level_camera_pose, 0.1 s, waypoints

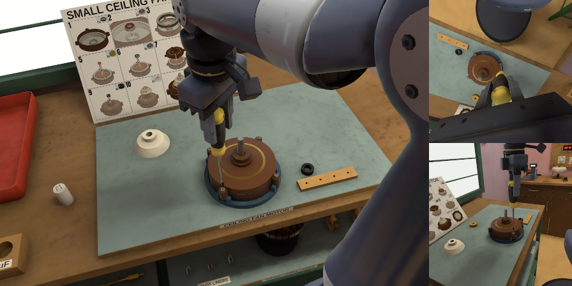R -28 428 428, -1 100 0, -61 0 -79, 33. Base. Camera 674, -6 73 68, 100 8 0
R493607357499600500439500421033 B500500500

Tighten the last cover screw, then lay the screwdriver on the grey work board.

R500605359500600500490500400024 B501501500
